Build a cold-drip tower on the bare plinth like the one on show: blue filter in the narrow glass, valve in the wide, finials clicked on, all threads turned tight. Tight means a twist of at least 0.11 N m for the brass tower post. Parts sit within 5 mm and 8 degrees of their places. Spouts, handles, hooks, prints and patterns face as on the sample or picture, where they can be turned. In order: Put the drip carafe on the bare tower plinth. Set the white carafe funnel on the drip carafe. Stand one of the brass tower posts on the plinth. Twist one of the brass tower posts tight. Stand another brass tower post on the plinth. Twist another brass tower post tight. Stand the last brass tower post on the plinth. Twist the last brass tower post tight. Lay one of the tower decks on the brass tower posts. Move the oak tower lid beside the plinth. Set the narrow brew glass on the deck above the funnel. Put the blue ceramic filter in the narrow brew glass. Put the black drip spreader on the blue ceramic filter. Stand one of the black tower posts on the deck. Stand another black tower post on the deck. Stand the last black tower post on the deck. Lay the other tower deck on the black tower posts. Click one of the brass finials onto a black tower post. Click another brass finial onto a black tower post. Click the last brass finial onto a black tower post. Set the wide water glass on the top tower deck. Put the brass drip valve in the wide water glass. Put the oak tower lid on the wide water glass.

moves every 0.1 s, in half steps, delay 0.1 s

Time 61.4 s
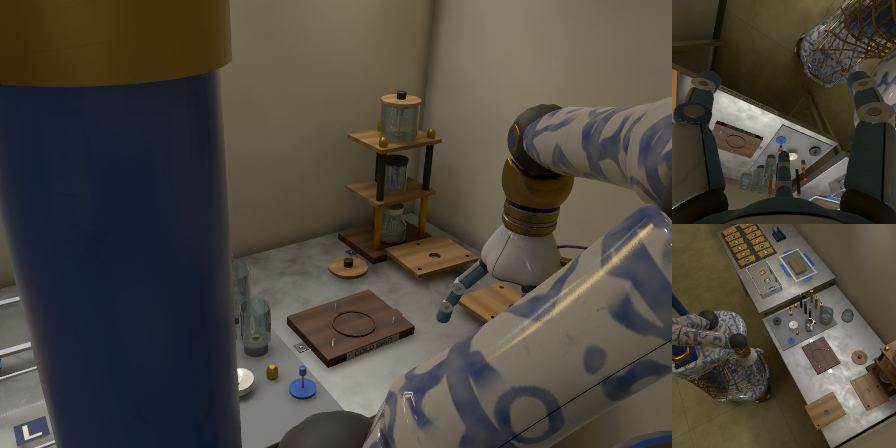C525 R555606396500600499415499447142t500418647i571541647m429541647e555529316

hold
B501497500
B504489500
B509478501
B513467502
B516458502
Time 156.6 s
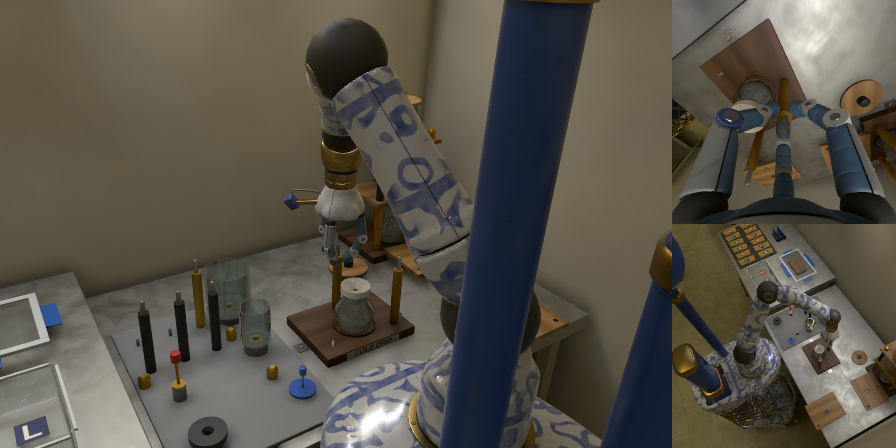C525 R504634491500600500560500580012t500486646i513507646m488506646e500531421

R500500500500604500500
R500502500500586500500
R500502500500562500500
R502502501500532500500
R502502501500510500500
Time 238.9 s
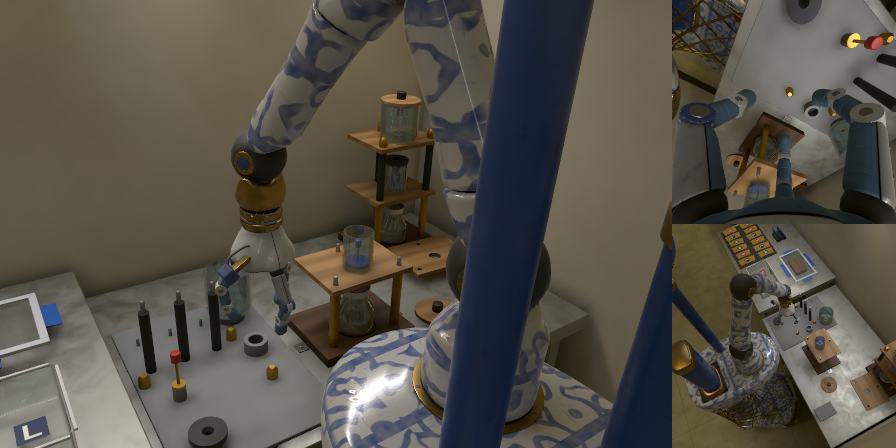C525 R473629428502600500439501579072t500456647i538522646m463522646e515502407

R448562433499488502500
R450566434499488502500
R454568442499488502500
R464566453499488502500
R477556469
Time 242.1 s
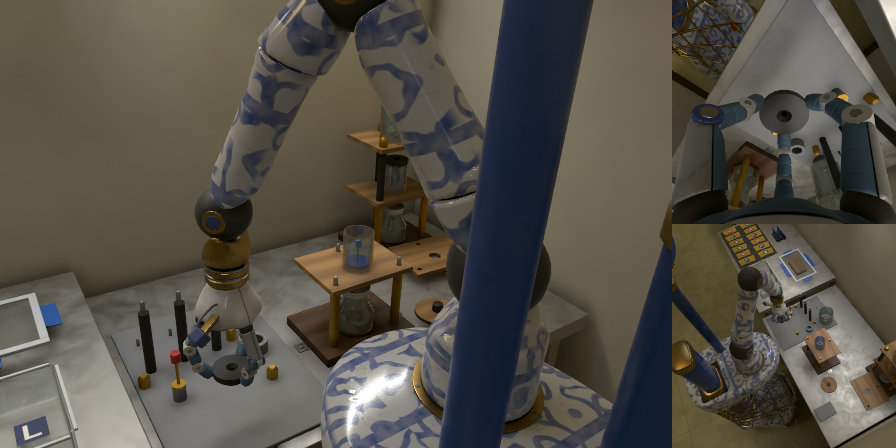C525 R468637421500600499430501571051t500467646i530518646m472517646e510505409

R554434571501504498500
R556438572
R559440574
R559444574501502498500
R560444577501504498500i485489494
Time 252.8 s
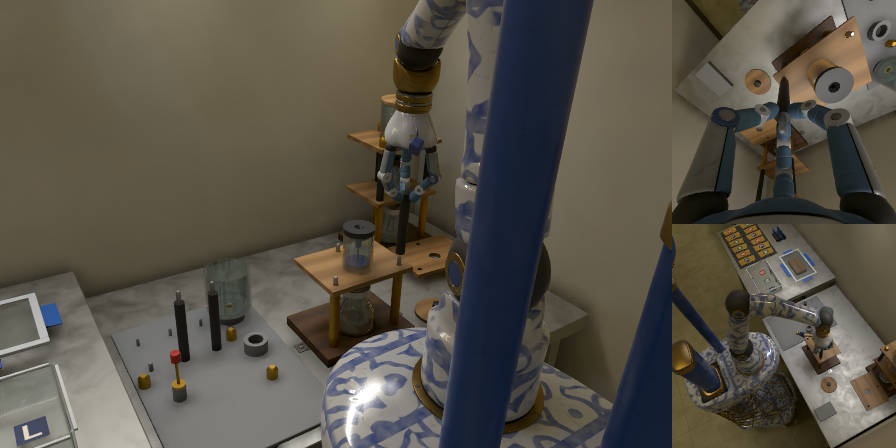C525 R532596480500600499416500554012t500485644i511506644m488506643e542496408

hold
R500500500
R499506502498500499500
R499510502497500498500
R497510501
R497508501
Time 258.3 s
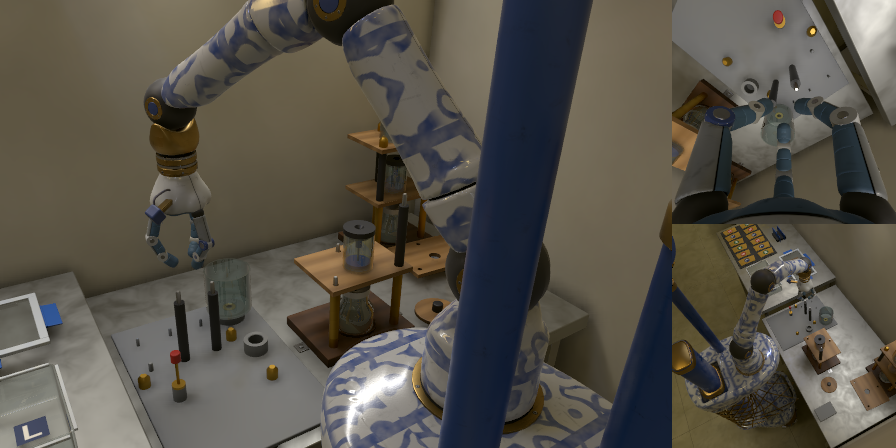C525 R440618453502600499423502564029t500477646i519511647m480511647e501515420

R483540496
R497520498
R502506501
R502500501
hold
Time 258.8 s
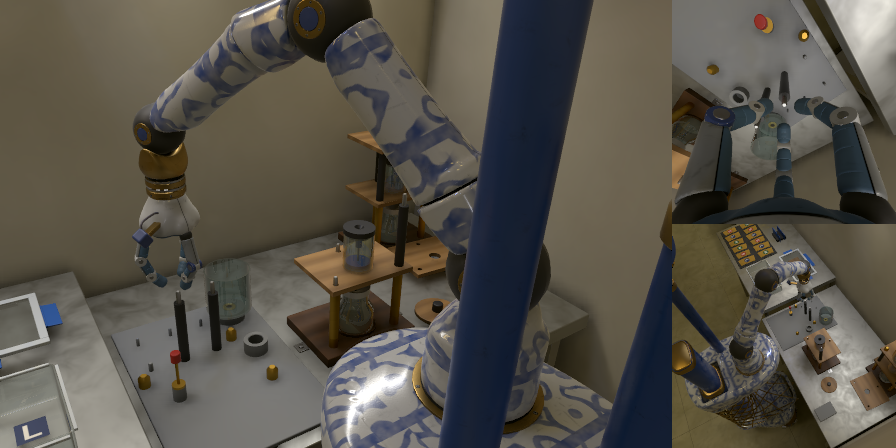C525 R437624452501600499423501564029t500477646i519511647m480511647e498517421

R500502500
R500516500
R501534503
R499546502
R500550500t500502500i498499500m503499500
R500542500i497498499m504498499
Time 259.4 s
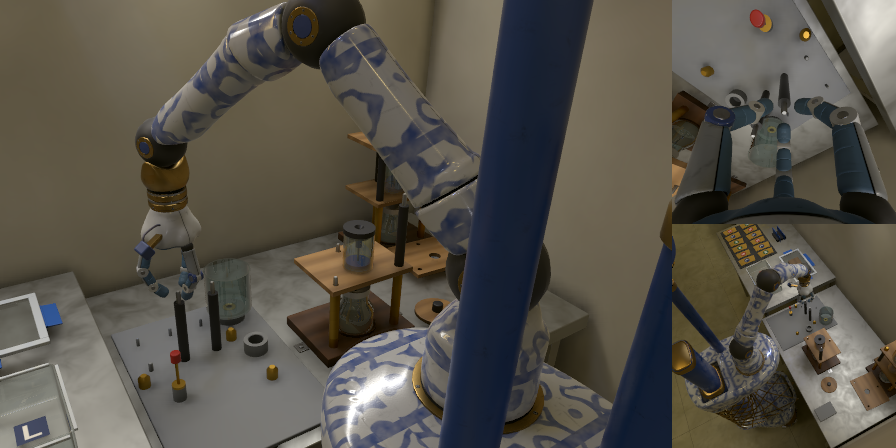C525 R437632453501600499423501564029t500477646i519511647m480511647e495521423

R500528500t500509497i488493495m512493495
R503512499t500503500i498499500m502499500
Rt500507497i492495496m508495496
R500500500t500511495i486492492m515492492
Rt500516491i480488486m521488486
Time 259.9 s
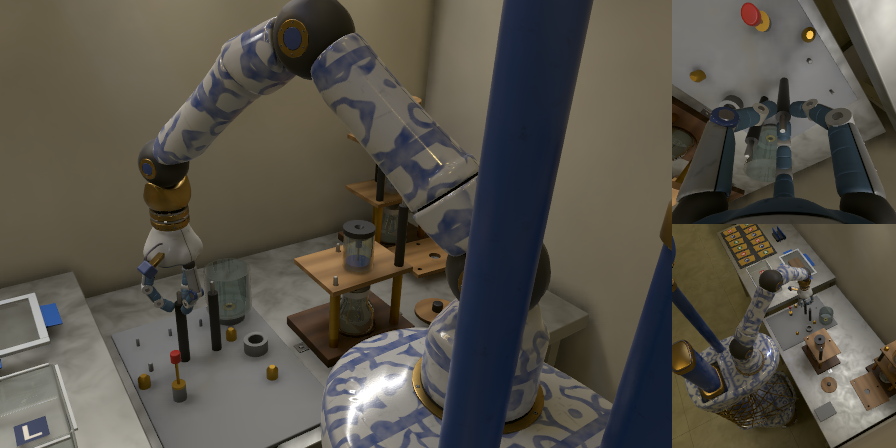C525 R438637453501600499423501564015t500483645i513507645m487507645e494523424

Rt500516491i480489486
R500496500m520489486
R500484500i480489487
R500468500
R503450499
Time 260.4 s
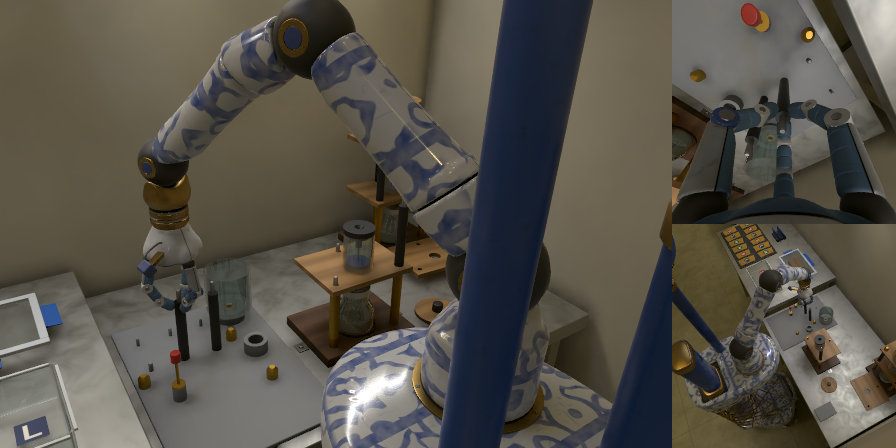C525 R437635453501600499423501564012t500485644i512507644m489507644e495521423

R503434499
R502418501
R505402503
R512398508500502500500
R523400512
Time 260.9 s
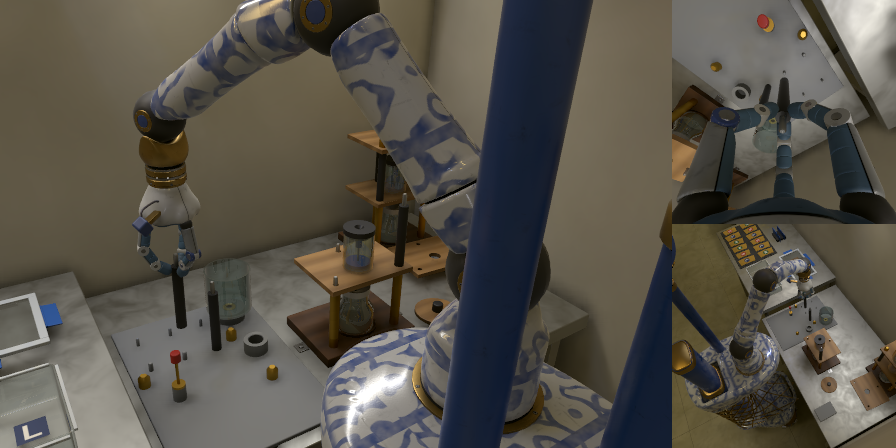C525 R438613453500600499423501564012t500485644i512506644m489507644e503512419

R538412522498502499500
R553422532498504499500
R569442540
R580458546
R586472551501502498500
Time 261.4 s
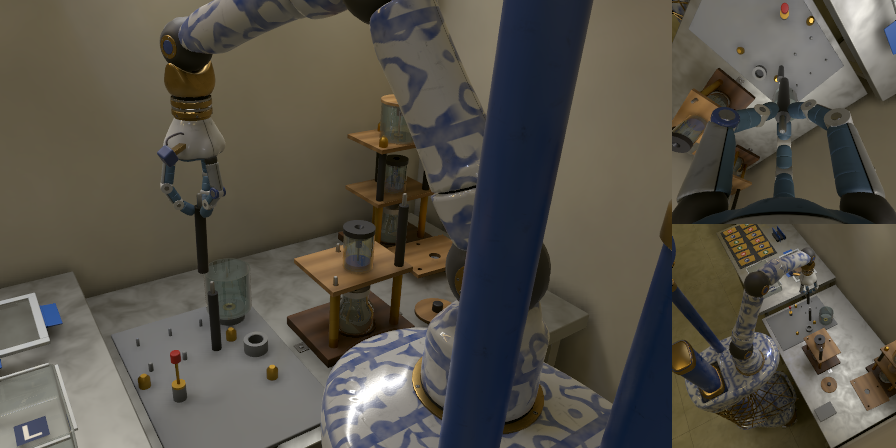C525 R452593461500600499425501566012t500485644i512506644m489507644e516504416

R588482552501504498500
R588490552
R588494552498504499500m519488487
R588498552
R590500553501502498500
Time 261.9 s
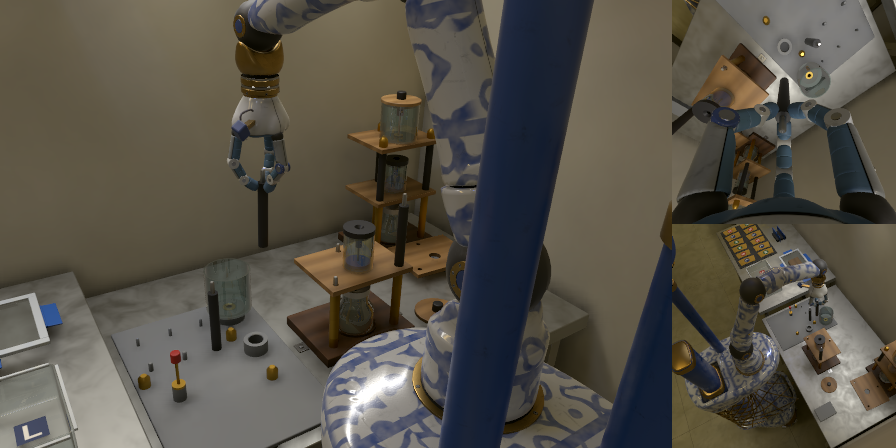C525 R476589475500600498427501568012t500485644i512506644m489506644e526501416

R589502550501504498500
R586506551
R583512549500502500500
R572516544500502500500
R548522529
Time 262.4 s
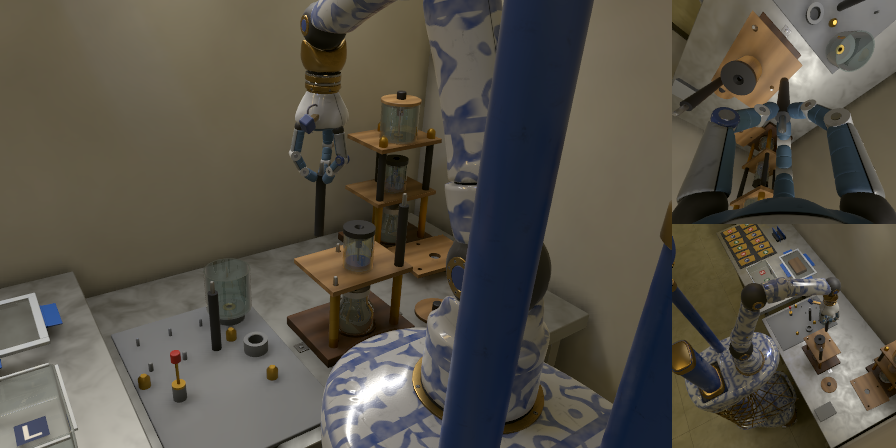C525 R499591489499600498429501570012t500485644i512506644m489506644e532501420

R522526514
R505518503
hold
R500500500
hold
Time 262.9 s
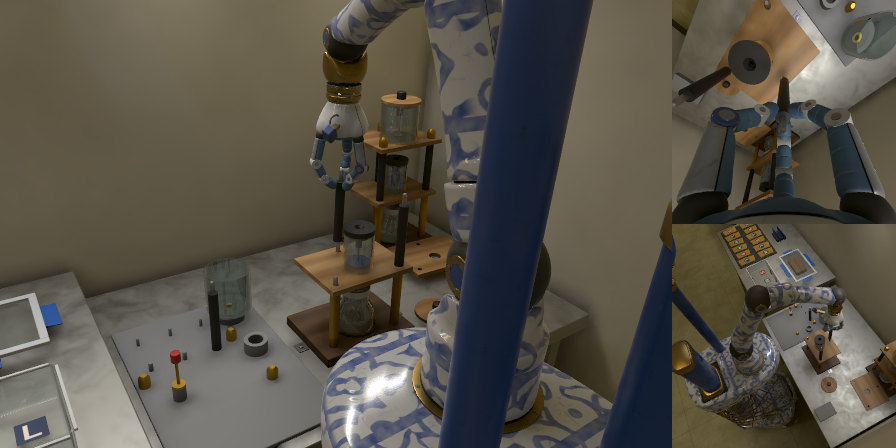C525 R504595491500600498429501570012t500485644i512506644m489506644e532502422

R500500500
R500504500501500498500
R499508502500500496500
R496510502
R497510501
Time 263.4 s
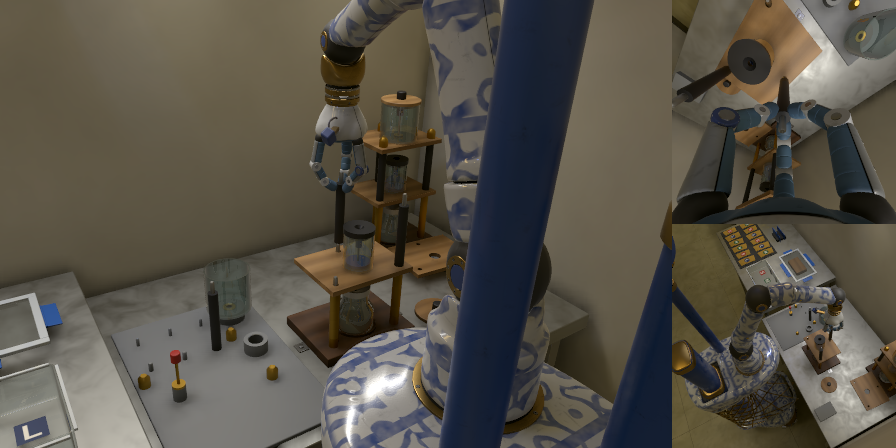C525 R504597492502600499429502570012t500485644i512506644m489506644e531503423

R500510500
R500508500
R500508500
R501510498
R500514500
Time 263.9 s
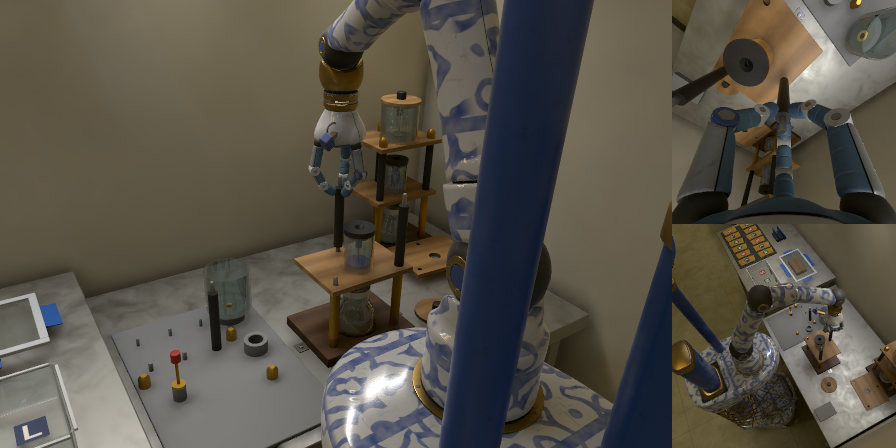C525 R504599492502600499429502570012t500485644i512506644m489506644e531503423

R500514500
R500514500
R500516500
R500518500
R500518500
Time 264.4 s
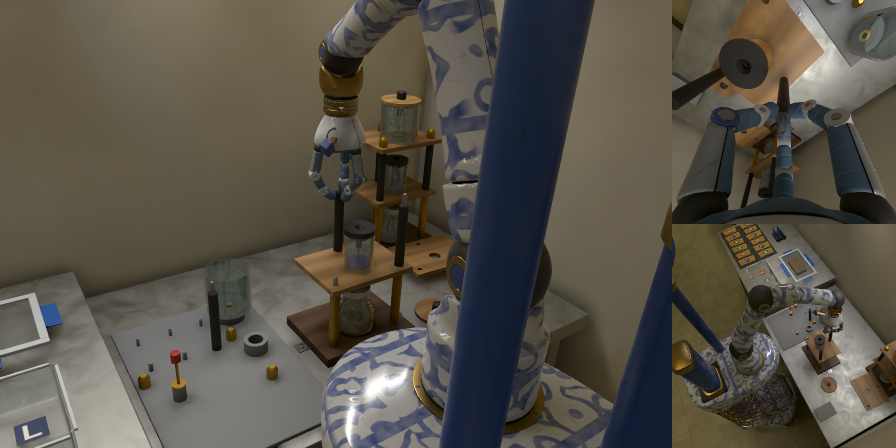C525 R504602492502600499429502570012t500485644i512506644m489506644e530504424

R500518500
R500520500
R500524500
R499500502
hold
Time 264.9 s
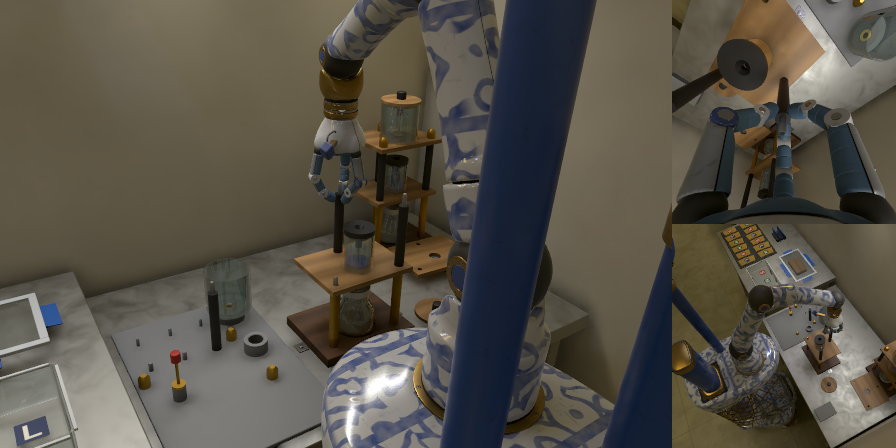C525 R504602492502600499429502570012t500484644i512506643m489506644e530504424

hold
hold
Rt500516492m520489486
hold
R500500500
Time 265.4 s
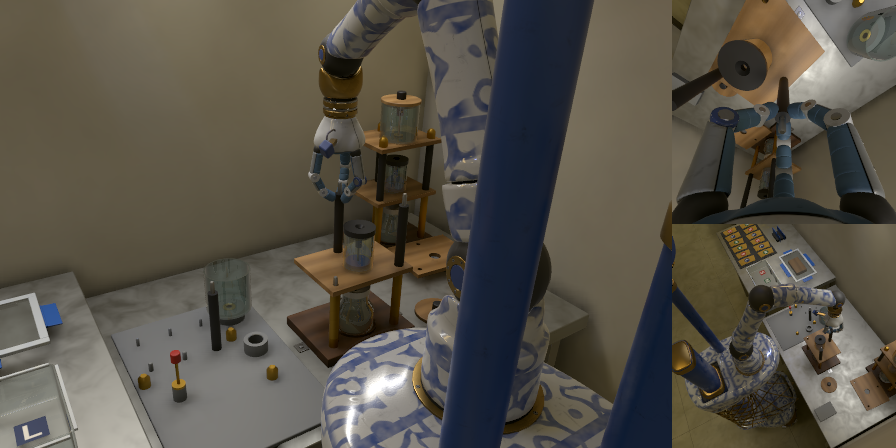C525 R504602492502600499429502570012t500484644i512506643m489506644e530504425

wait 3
R500502500t500512494i485491490m515491490
R501504498t500504498i494497497m506497497
Rt500499500i501500500m499500500
R501500498t500499500i501501500m499501500
R500484500t500498500i501501500m499501500
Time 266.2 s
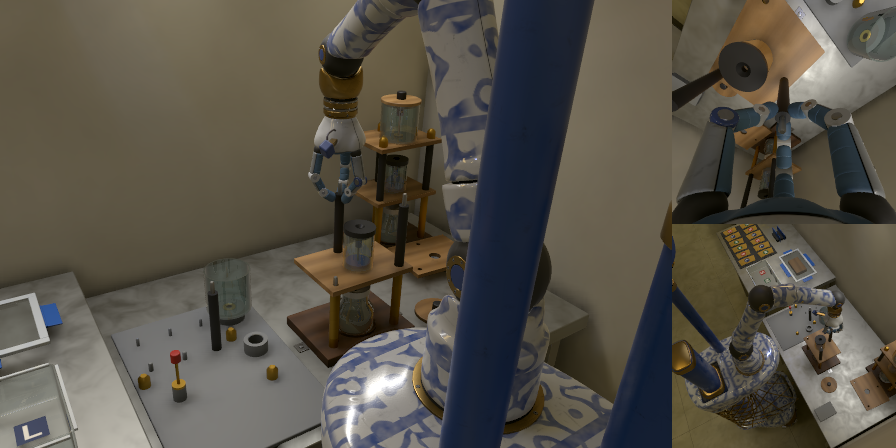C525 R504602492502600499429502570015t500483644i513507644m487507644e530504424

R498462499t500498500i502501500m498501500
R485438490t500494500i505503500m494503500
R468434479t500497501i504502501m496503501
R443464466t500498502i504502502m496503502
R422500455t500500502i503502502m498502502
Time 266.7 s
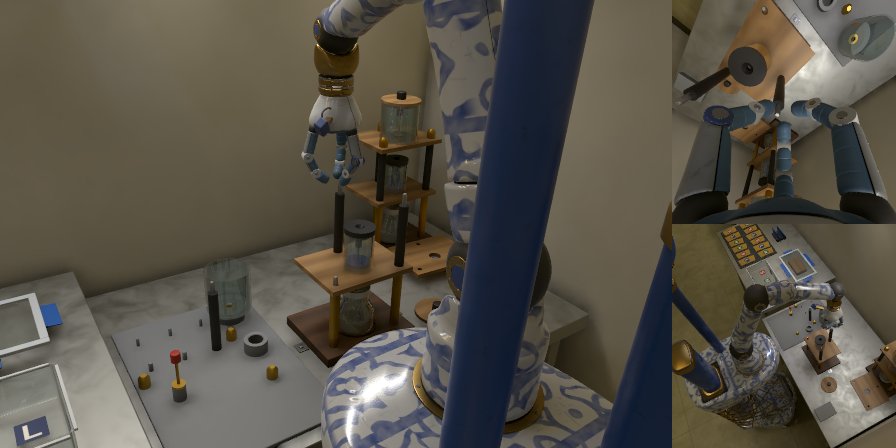C525 R499590489502600499429502570025t500478645i517510644m483510645e530501419

R414522449t500499501
R415532450499502502500m499500501
R417540451m499500500
R420544454
R422548455
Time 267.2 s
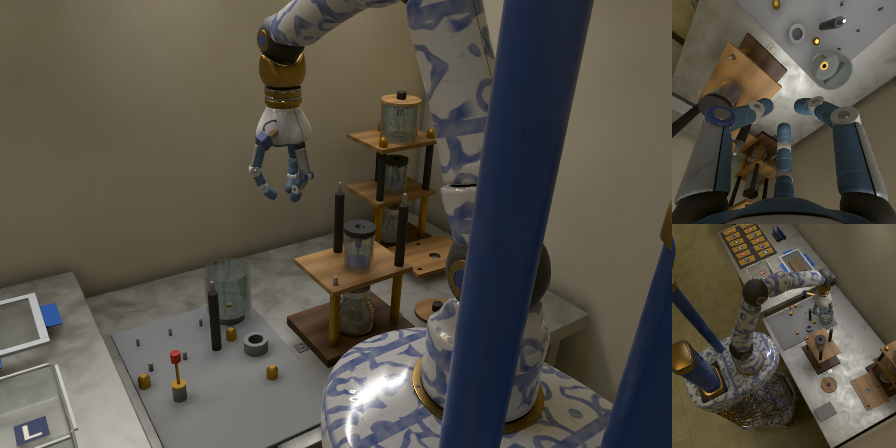C525 R476597476502600499429502571029t500477646i519511646m481511646e522503419

R422552455
R426558457501502503500
R431562460
R442566465
R452564471
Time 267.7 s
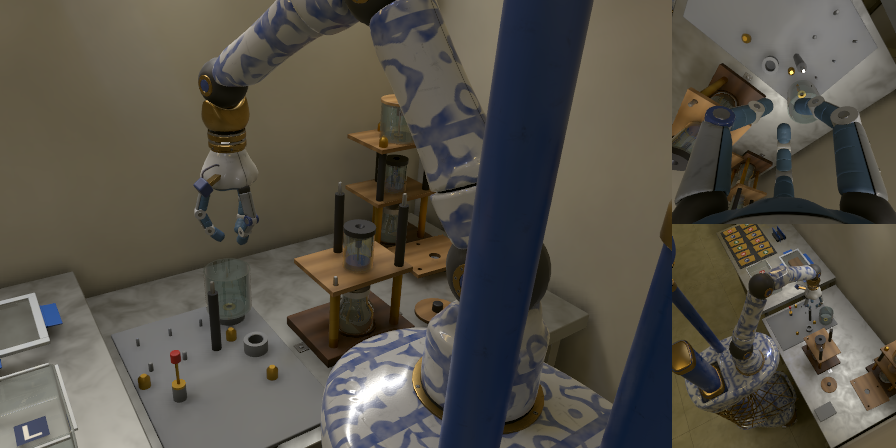C525 R456613464502600499430502572029t500477646i519511646m480511646e509510421

R470554481
R485540490
R495520497
hold
hold
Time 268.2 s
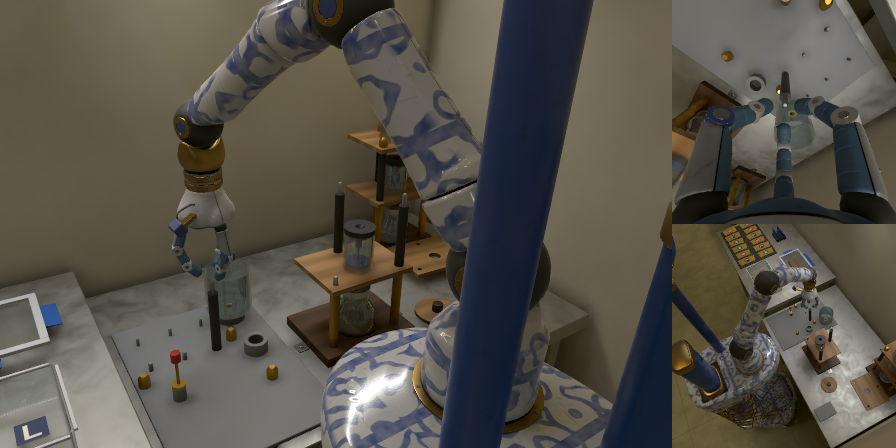C525 R450624460501600499430502571029t500477646i519511646m480511646e504514423

hold
R500500500
R500510500
R501526503
R501542503
R499552502
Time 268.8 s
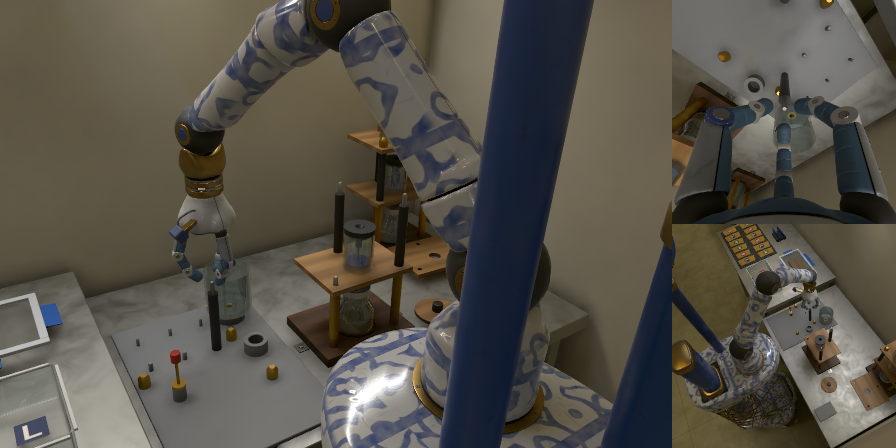C525 R450629461501600499430502571029t500477646i519511646m480511646e502516425

R500546500t500504500i497498500m504498500
R500534500501500503500
R500520500t500501500i500500501m501500500
Rt500506498i493496497m507496497
R500500500t500501500i499500500m501499500
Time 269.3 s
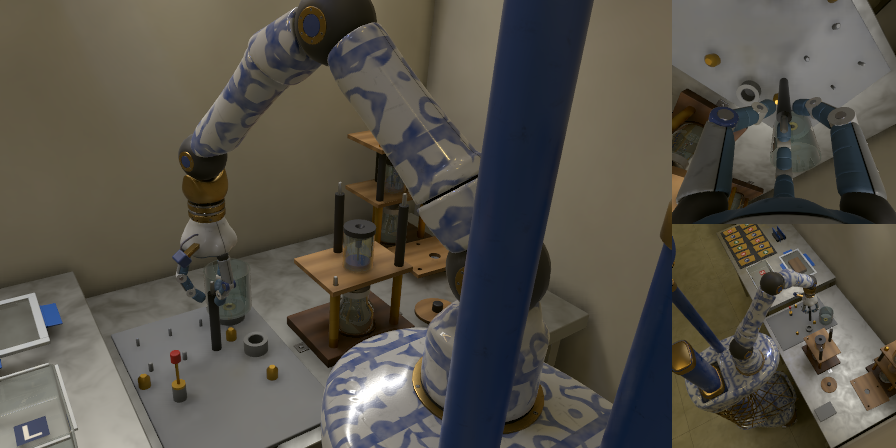C525 R450637461500600499430501572023t500481646i517510646m484510646e500519427

Rt500504499i495497498m505497498
Rt500509496i489494494m511494494
Rt500503501i498499501m502499501
Rt500501500i499500500m500500501
Rt500508496i490494495m510494495
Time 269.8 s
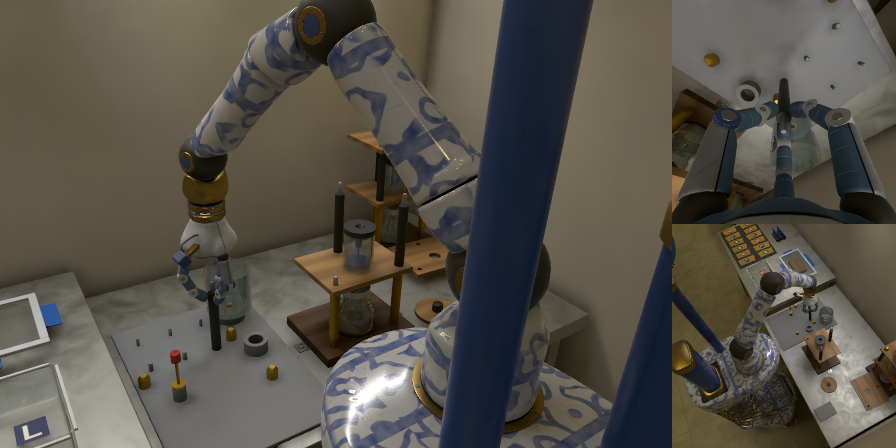C525 R450637461500600499430501572015t500484646i514508646m487508646e500519427

Rt500516490i480488486m520488486
R500498500t500518489i478487484m523486483
R500484500t500517490
R503466499m521487485
R512448500
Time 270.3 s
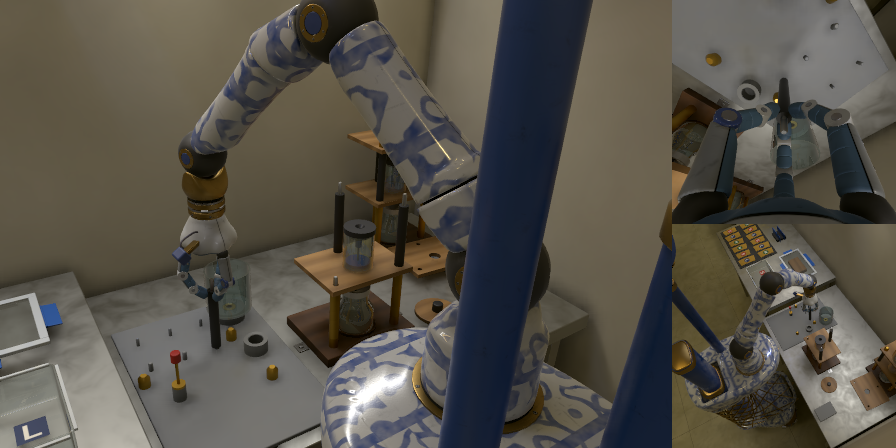C525 R450634461500600499430501572012t500486645i512507644m488507644e501518426

R526434500
R548426500498502499500
R567420500
R578422500500502500500
R583428501
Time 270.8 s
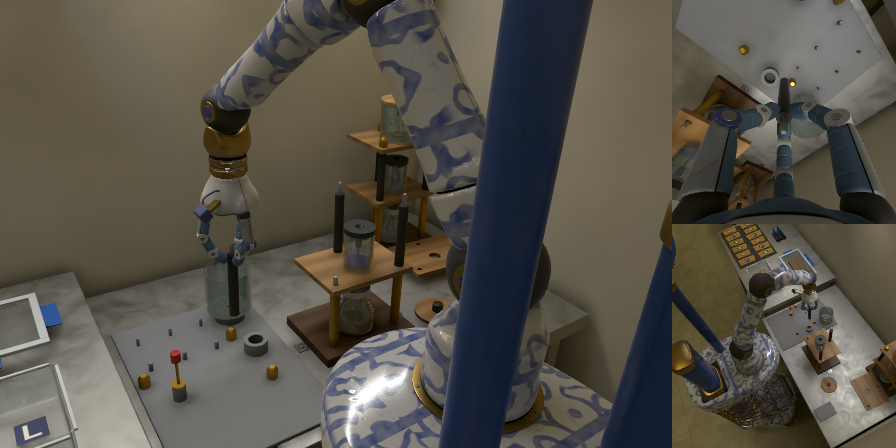C525 R464614461499600499431500572012t500486645i512507644m488507644e516505418

R587432501499502497500
R592436502499504497500
R597442501
R597448501
R596456502
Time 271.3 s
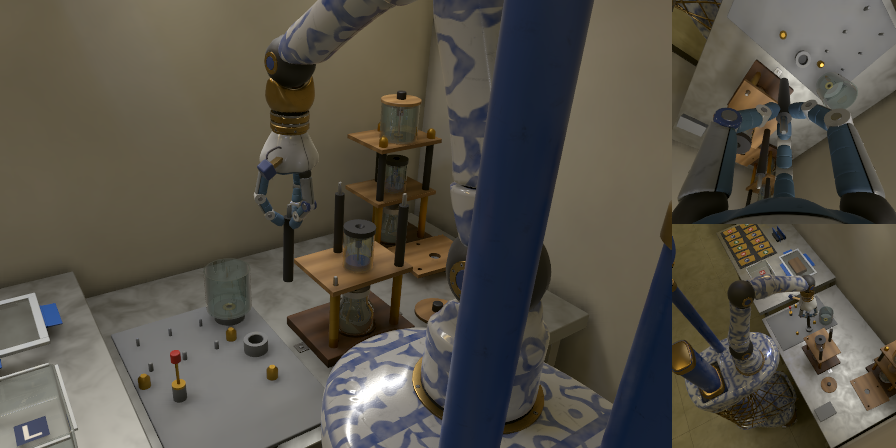C525 R488597461499600500432500574012t500486645i512507644m488507644e534496404

R590468501498502496500
R564494501
R538514501
R516516501
R504504500500500500500
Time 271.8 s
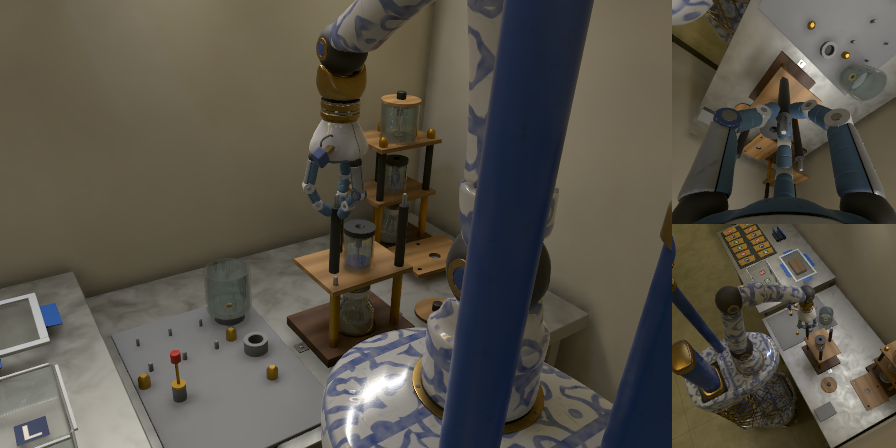C525 R503595461500600499433501574012t500486645i512507644m488507644e540495399

hold
hold
hold
R502506501
R501510503501500498500
R499510502
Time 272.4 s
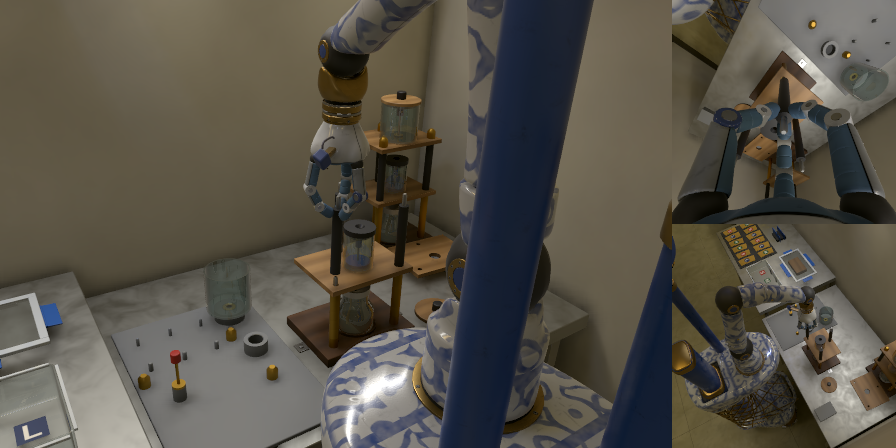C525 R503596461500600499433501574012t500486645i512507644m488507644e539495400

R500510500
R500510500
R500508500
R500508500
R500510500
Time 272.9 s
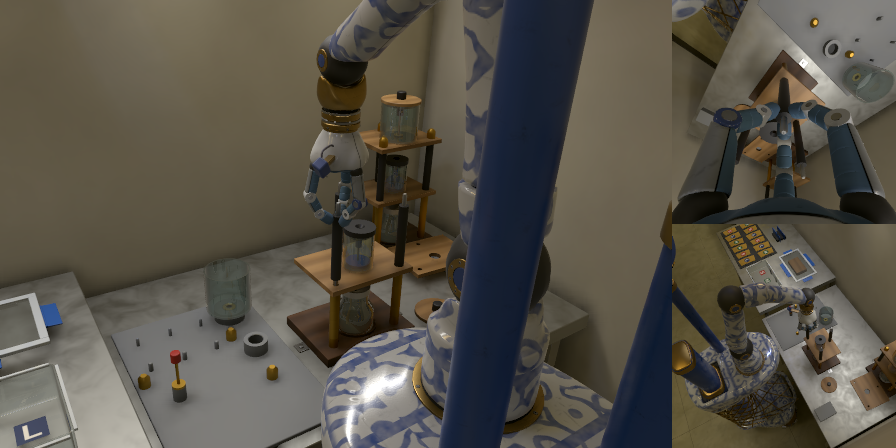C525 R503599461500600499433501574012t500486645i512507644m488507644e539495401

R500512500
R500514500
R500514500
R500516500
R500518500
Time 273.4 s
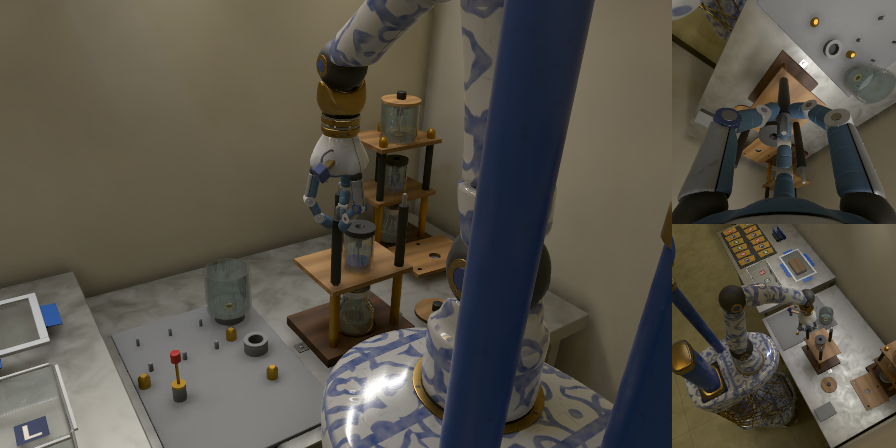C525 R503601461500600499433501574012t500486644i512507644m488507644e538495402

R501518498t500516491i480487486m521487484
R501516498
R500520500m521488486
R499524502
R499500502
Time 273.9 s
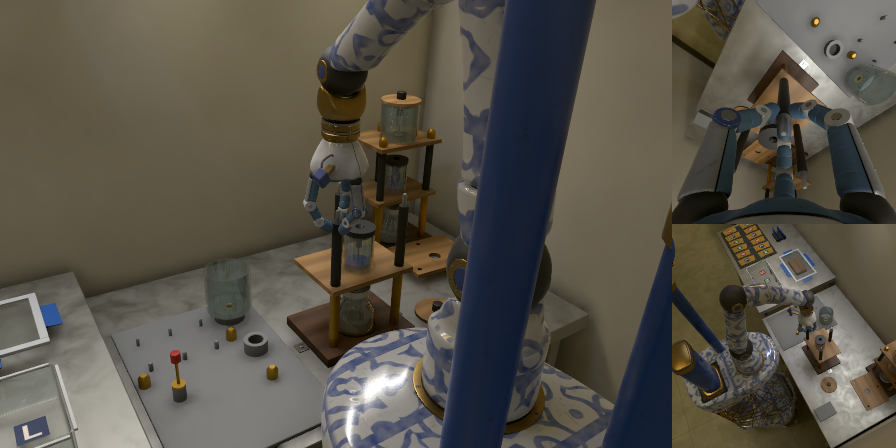C525 R503602461500600500433501574011t500486644i512507643m489507643e537495403

hold
hold
R501502498
hold
hold
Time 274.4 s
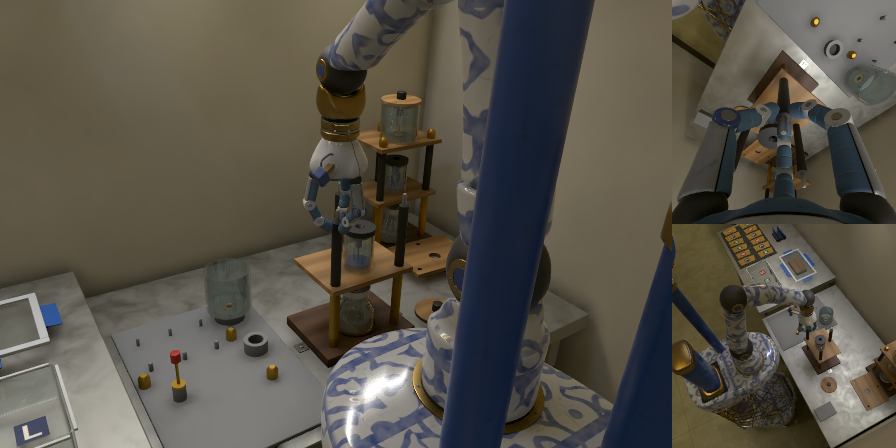C525 R503602461501600499433501574012t500486644i512507644m489507644e538495402

R500500500
hold
hold
hold
R500500500
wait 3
R500502500t500513493i484491490m516490490
Rt500504498i494497497m506497497
Rt500499500i501500500m499500500
R502500501t500499500i501500500m499501500
R502482501t500498500i501501500m499501500
R503458502t500498500i502501500m498501500
R513434513t500495500i504503500m495503500
R525426531t500496501i504502501m495503501
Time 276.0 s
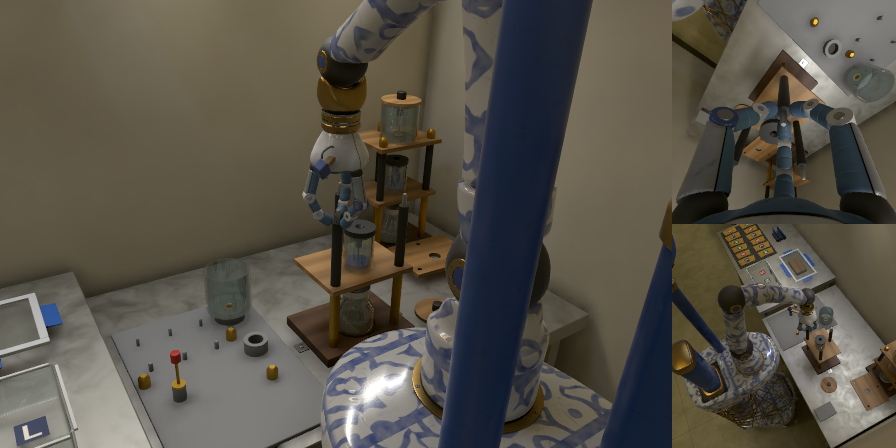C525 R504596462500600499433501574018t500482645i515508644m486508644e540495399

R544448557t500491502i509505502m490505502
R560472577t500486501i513507502m487507502
R566494585501500498500t500482501i516510502m484509502
R567506584t500481500i517510501m483510501
R568516582t500481500i517510500m482510500
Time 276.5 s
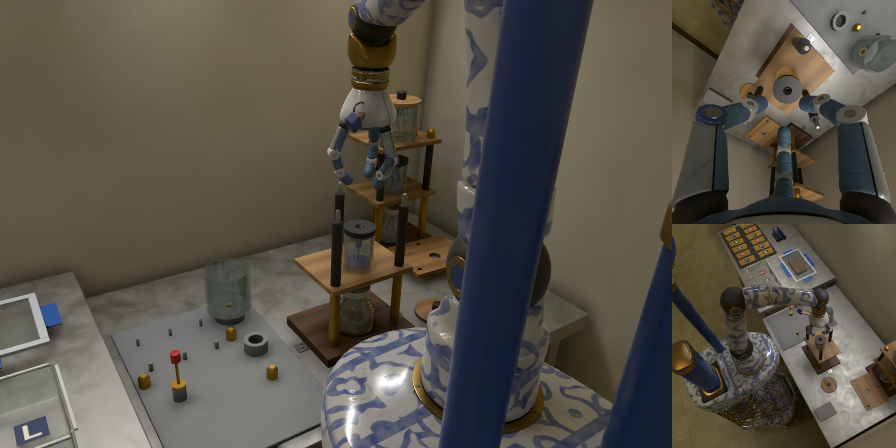C525 R517586479500600499433501574053t500464647i530517647m471517647e539496408

R567526584501498498500t500481500i517510500m482510500
R564534582t500483500i516509500m484509500
R563540579
R562548578504500498500t500495500
R558556576
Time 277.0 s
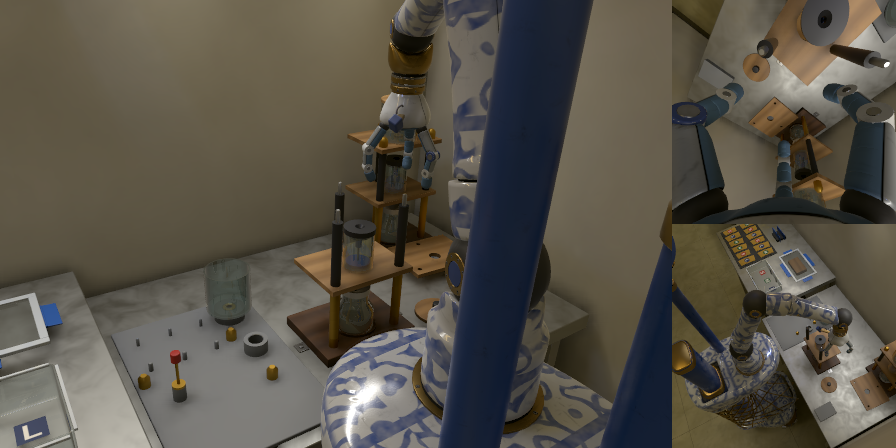C525 R535595501501600499432501573103t500440647i551530647m448530647e539504428

R555562569504498500500
R553568565
R546576561
R543584556
R538592548504500498500
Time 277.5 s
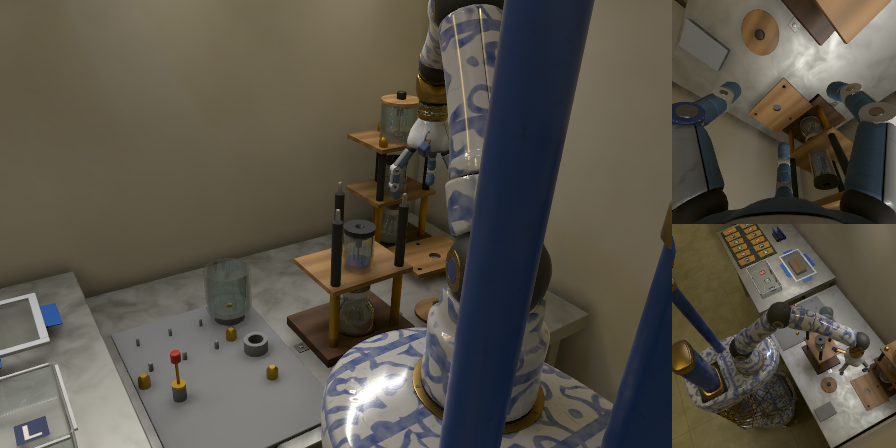C525 R550613519500600500431500573105t500439647i552530647m447530647e543518447

R532596542
R523600534
R517602525503498499500
R512602518
R507594512
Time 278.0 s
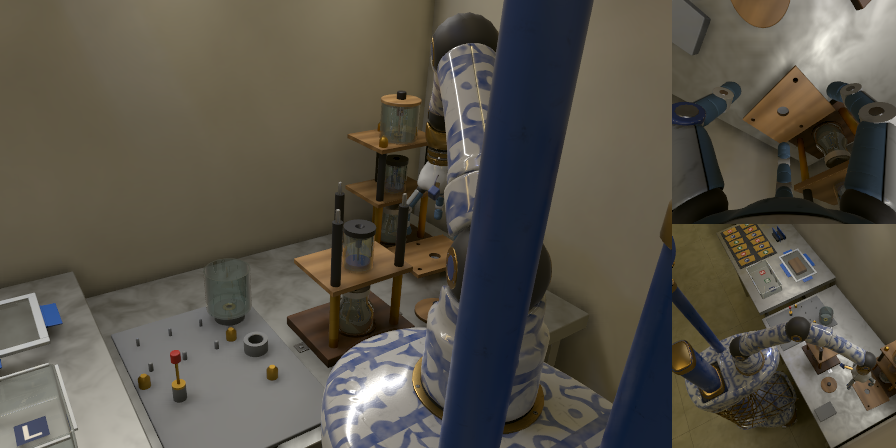C525 R557640529501600501431500572105t500439647i552530647m447530647e546535460

R503574507
R501550503
R498524499502500501500
R498506499
hold
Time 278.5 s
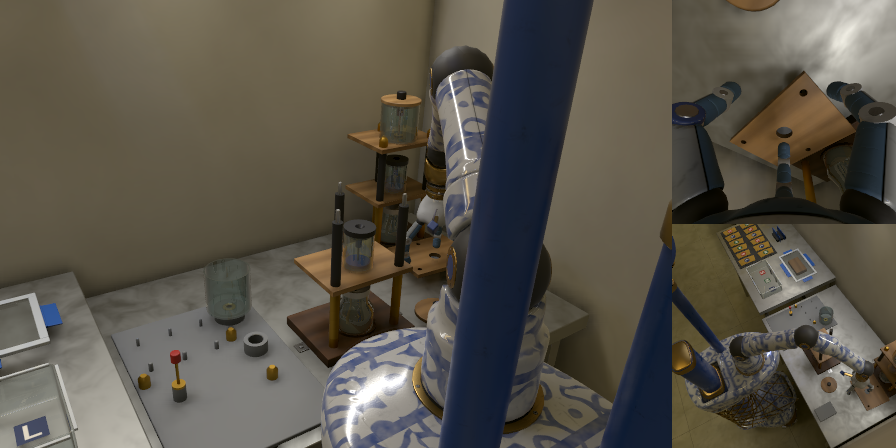C525 R558654530501600502431499572105t500439647i552530647m447530647e547542464

hold
R500516500
R498532499t500503500i498499500m501499500
R498534499503500499500t500505500i497498500m503499500
R499526502t500512500i487492500m513493500
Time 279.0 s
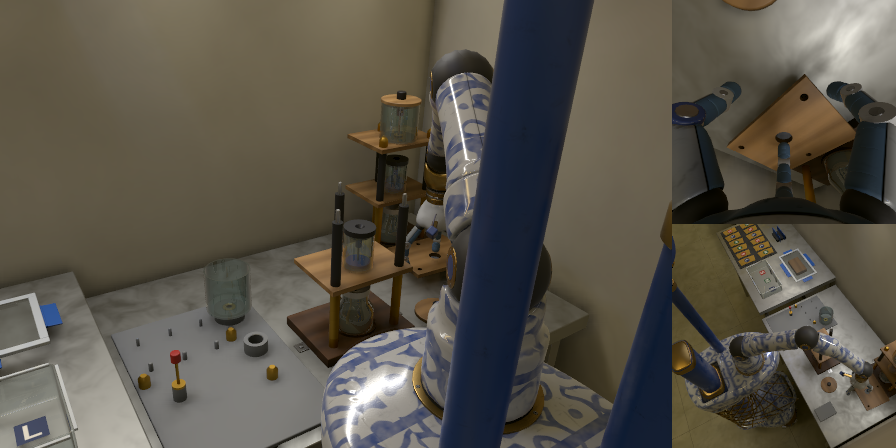C525 R558658530501600502431499572104t500440647i552530647m448530647e547544465

R500514500t500501500i499499500m502499500
R500504500t500507500i490494500m510494500
Rt500494500i505504500m495503500
Rt500498500i499500500m501499500
Rt500502499i501501499m499501499
